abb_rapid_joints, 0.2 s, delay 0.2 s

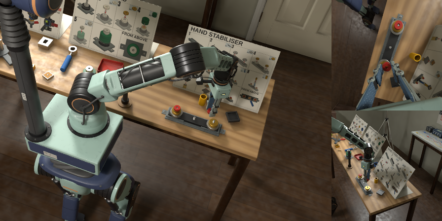R joints 78 53 43 95 -44 51 -140, 383 -390 119, 0 1 -100, 84 55 1, 28. Torso joints 389. Base. Camera -749 -426 1425, 62 13 -77, 32 -94 11
MoveAbsJ [78.2,52.7,43.3,95.5,-44.2,50.8,-139.9], vmax, fine, tool0;
g_MoveTo 27.8;
Set_torso [389.2];
Set_base [0.0,0.0,0.0];

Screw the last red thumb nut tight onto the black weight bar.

MoveAbsJ [79.3,58.1,43.8,91.4,-48.4,51.2,-150.0], vmax, fine, tool0;
g_MoveTo 0.0;
Set_torso [390.1];
Set_base [-0.1,0.2,0.0];
